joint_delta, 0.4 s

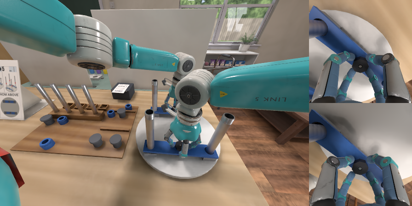R joints 73 0 -92 67 -106 70 -30, 365 77 855, 0 0 -100, 42 -91 0, 39, tips 0 -26 124, 26 0 123, 0 26 123, -26 0 123. L joints 57 21 -58 53 -120 79 65, 542 170 853, 0 1 -100, 90 44 0, 34, tips 0 24 122, 25 0 123, 0 -24 122, -24 0 122. Torso joints 564. Base. Head 32 36. Camera 151 46 1174, 69 43 -59, 53 -85 0

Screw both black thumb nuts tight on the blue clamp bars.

R509500488501513490338501t500500500i500500500m500500500r500500500 L486491536501467517662505t500502501i501500500m500497501r498500501 B500500500
